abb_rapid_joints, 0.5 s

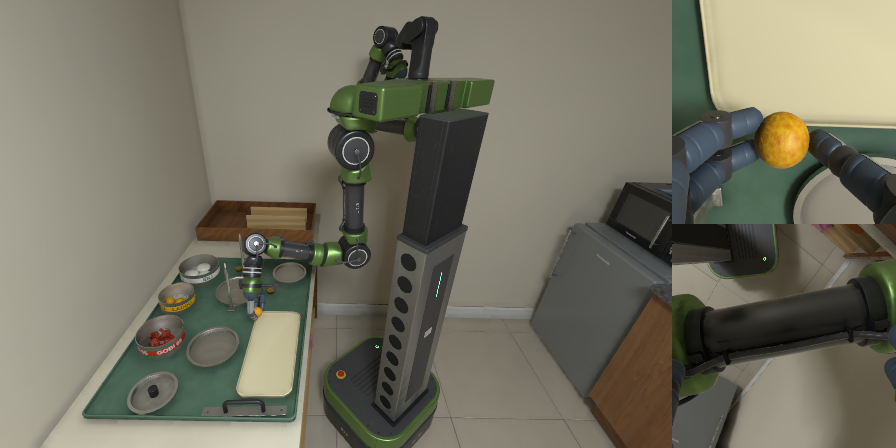R joints -5 80 125 -4 115 2, 276 -196 1513, 0 0 -100, 100 0 0, 126, tips 0 -75 146, 12 74 147, -12 74 147. L joints 63 -11 118 -36 -94 -115, 175 532 904, 1 -5 -100, -71 71 -4, 28, tips 0 23 145, 12 -22 147, -12 -22 147. Torso joints 699. Base. Camera -605 895 1697, 65 -59 -48, -66 -75 3
T_ROB_R: MoveAbsJ [-5.1,79.6,125.4,-3.6,114.9,2.3], vmax, fine, tool0;
T_ROB_R: g_MoveTo 126.1;
T_ROB_R: Set_thumb [0.0,-74.8,145.6];
T_ROB_R: Set_index [11.5,73.6,146.7];
T_ROB_R: Set_middle [-11.5,73.6,146.7];
T_ROB_L: MoveAbsJ [62.5,-10.8,117.9,-36.2,-94.3,-115.0], vmax, fine, tool0;
T_ROB_L: g_MoveTo 27.9;
T_ROB_L: Set_thumb [0.0,23.1,145.1];
T_ROB_L: Set_index [11.5,-21.8,146.6];
T_ROB_L: Set_middle [-11.5,-22.0,146.5];
Set_torso [699.0];
Set_base [0.0,0.0,0.0];

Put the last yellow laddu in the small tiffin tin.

T_ROB_R: MoveAbsJ [-5.1,79.6,125.5,-3.6,114.9,2.4], vmax, fine, tool0;
T_ROB_L: MoveAbsJ [63.6,9.7,98.0,-25.2,-84.4,-137.9], vmax, fine, tool0;
T_ROB_L: g_MoveTo 13.0;
T_ROB_L: Set_thumb [0.0,19.6,144.1];
T_ROB_L: Set_index [11.5,-18.3,145.4];
T_ROB_L: Set_middle [-11.5,-19.4,145.4];
Set_base [0.0,-0.1,0.0];
